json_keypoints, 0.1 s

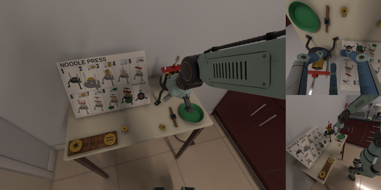R 418 89 202, 42 9 -90, 18 97 18, 41, tips 0 -28 147, 25 14 147, -25 14 147. Base. Camera 49 210 653, 62 0 -78, 0 -100 0
{"arm": {"points": [367.1, 78.6, 310.4, 412.1, 59.7, 196.6, 423.1, 118.7, 207.6], "thumb": [0.0, -28.3, 146.5], "index": [24.8, 14.1, 146.7], "middle": [-24.9, 14.3, 146.9]}, "base": [0.0, 0.0, 0.000]}

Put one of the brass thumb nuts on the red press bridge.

{"arm": {"points": [350.4, 88.2, 276.1, 382.2, 67.0, 158.2, 394.4, 126.8, 166.9], "thumb": [0.0, -28.9, 146.5], "index": [25.1, 14.6, 146.7], "middle": [-25.0, 14.4, 146.9]}, "base": [-0.1, 0.0, 0.000]}
